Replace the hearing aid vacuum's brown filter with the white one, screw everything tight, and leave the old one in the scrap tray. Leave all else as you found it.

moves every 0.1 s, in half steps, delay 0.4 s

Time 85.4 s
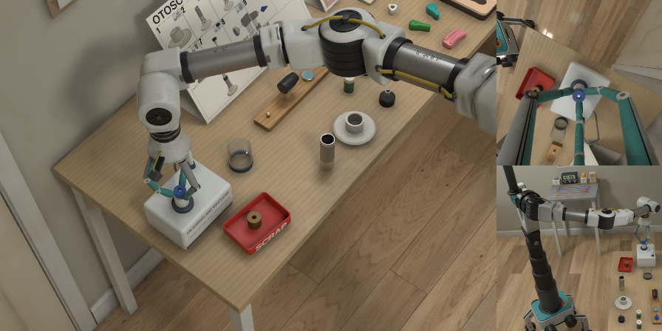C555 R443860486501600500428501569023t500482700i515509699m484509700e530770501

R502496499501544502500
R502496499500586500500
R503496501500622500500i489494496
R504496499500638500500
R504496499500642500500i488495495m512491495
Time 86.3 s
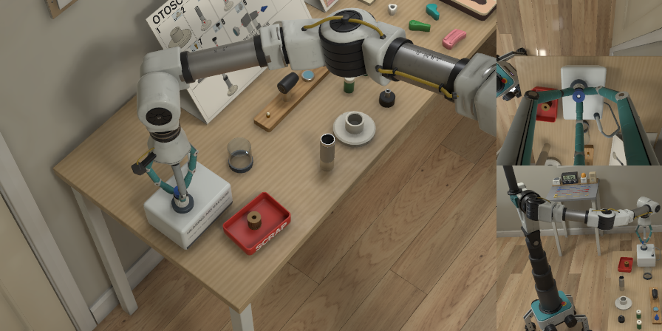C555 R443860486500600500475500597020t500482699i514507699m486509699e530771501

R505496497500644500500
R505496497502644499500t500514495
R506496494500644500500
R506496494500644500500
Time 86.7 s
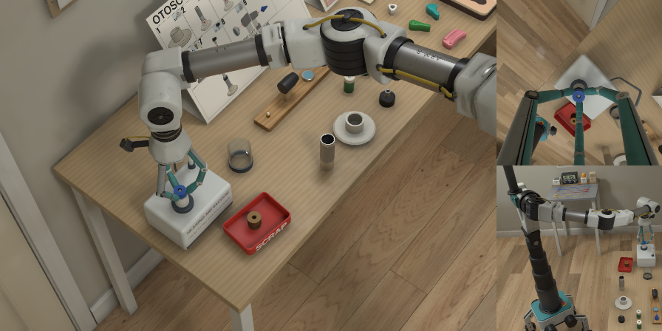C555 R443860486500600499552501585020t500482699i514508699m486509699e531771502

R506496494500644500500
R504496495500642500500
R503496493502642499500
R503496493502644499500m516488493
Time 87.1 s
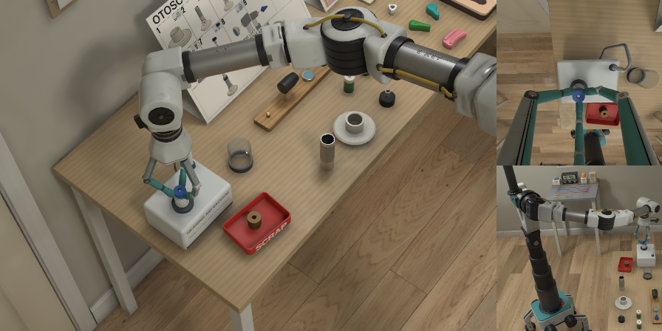C555 R444860486500600500597500522020t500483699i514507699m486509699e531771502

R503496493500644500500
R503496493500644500500
R501496494500644500500
R501496494500644500500
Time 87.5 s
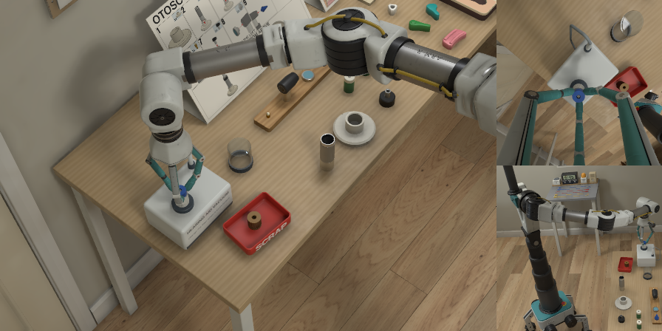C555 R444860486500600500584500446020t500483699i513507699m486508699e531771502

R499496496500644500500
R499496496500644500500
R499496496500644500500
R501496497500644500500
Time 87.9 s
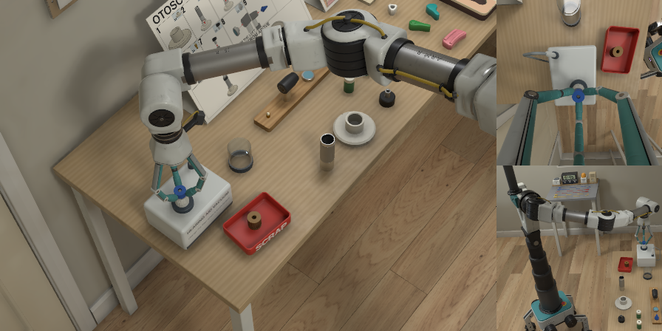C555 R444860485500600500520500402020t500482699i513507699m485508699e531772502

R501496497500636500500t500511497i489495496m512491495
R501496497500600500500t500504499i496498499m504497499
R501496497500558500500t500499500i501500500m500501500
Rt500499500i501500500m499501500
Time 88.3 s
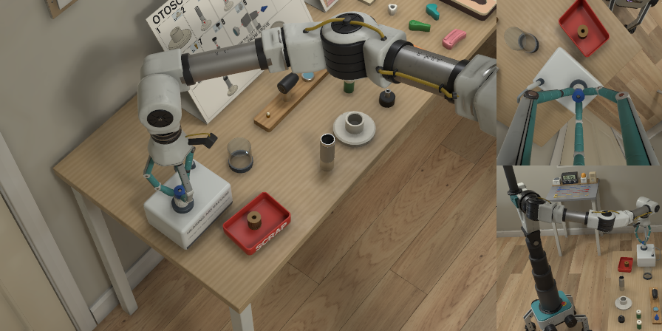C555 R443860485500600500444500417020t500482699i513507699m485508699e531773501

R503498498500498500500t500498500i502501500m499501500
R503498498500456500500t500498500i502502500m498501500
R503498498501412502500t500495500i506504500m495502500
R502496499501378502500m496503500
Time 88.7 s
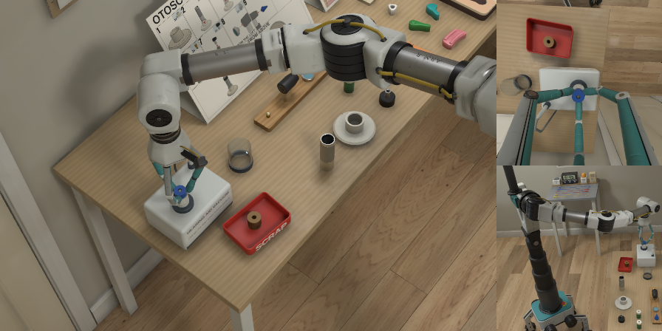C555 R443860485501600500406500465022t500481699i514508699m484508700e530773501

R502496499500362500500t500498500
R503496501500358500500i502501500
R503496498500356500500
R503496498500356500500
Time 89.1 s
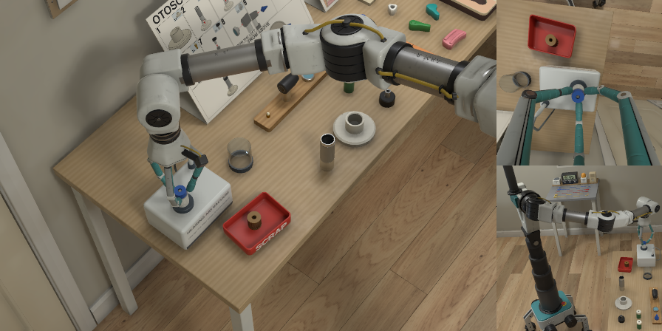C555 R443860485501600500413500450029t500477699i517510699m481510700e530773501

R503496498500356500500
R502496499500358500500
R502498499500358500500
R502496499501358502500
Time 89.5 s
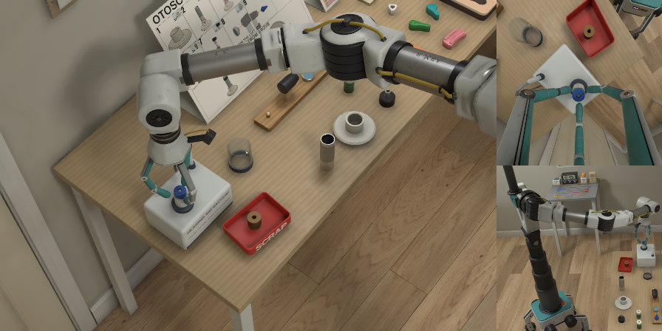C555 R443860485500600500472500404036t500475699i521512699m479512700e530773501

R503496498501356502500
R503496498501356502500
R502498499500356500500
R502498499500356500500
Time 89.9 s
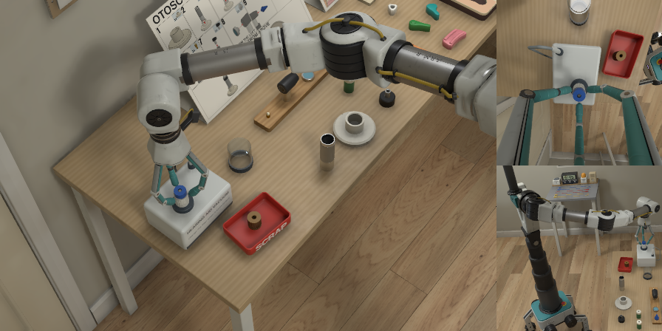C555 R443860485500600500549500413036t500475699i521512699m479512700e530772501

R502498499500356500500
R503496498500356500500
R503496498500356500500
R503496498500358500500
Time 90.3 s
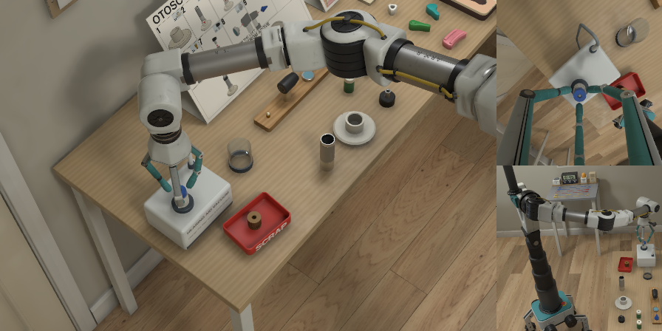C555 R443860486500600500597500474036t500475699i521512699m479512700e530772501

R502498499500358500500
R502498499500358500500
R502496499500356500500
R503496498500356500500
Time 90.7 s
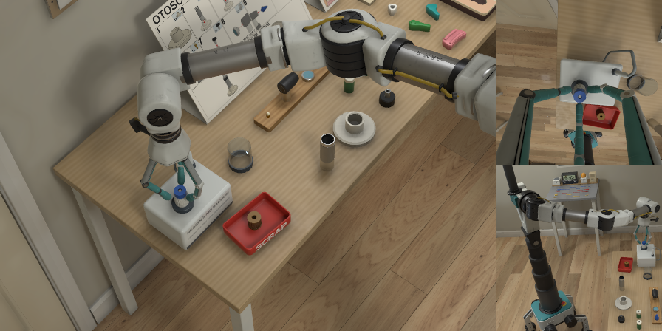C555 R443860486500600500586500551036t500475699i521512699m479512700e530771501

R503496498500356500500t500502500i498499500m503498500
R503496498500356500500t500505500i496498500m505497500
R502496499500364500500
R502496499500400500500t500505500i496498500m505497500
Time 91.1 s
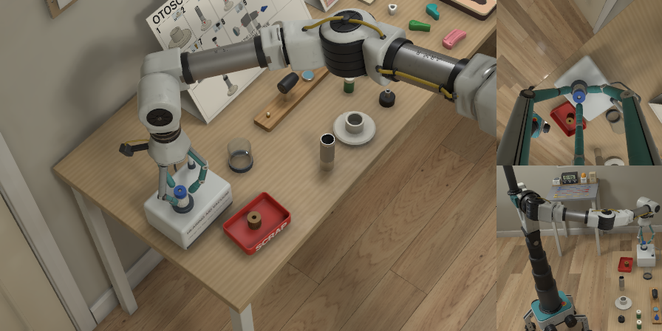C555 R443860486500600500524500597036t500475699i521512699m479512700e530771501

Rt500504500i497498500m505497500
Rt500499500i497498500m505497500
Rt500499500i497498501m501500500
Ri496498500m500500499
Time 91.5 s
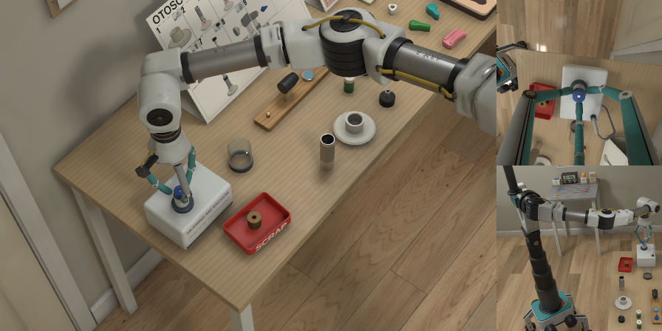C555 R443860486500600500447500585027t500480699i518510699m483510700e530771501

Rt500504499i497499499m506497498
Rt500508498i492496497m512493496
Rt500509497i490495496m514493495
R503498498500524500500t500511497i487492495m516491494
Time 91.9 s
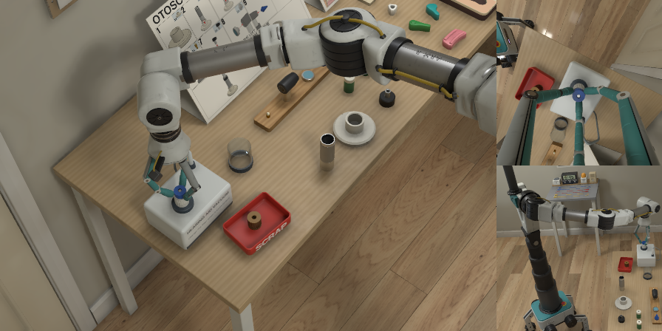C555 R443860486500600500428500570024t500480700i515508700m485508700e530770501

R503496498500568500500i486492495m516491494
R504496499500612500500t500511497m516490494
R504496499500638500500
R504496499500648500500
R506496498500650500500t500512496i483492493m517488493
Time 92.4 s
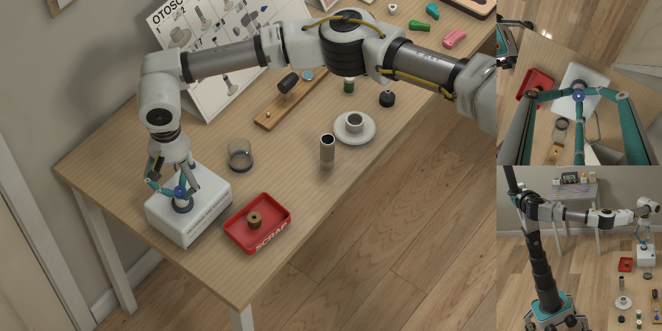C555 R443860486500600500432500574020t500482699i514508699m486509700e530771501

R505498497501650502500t500514496i481491493m519487492
R505498497501650502500t500516495i479490492m521486491e498496501
R505498497500650500500
R505496497500650500500i479491492
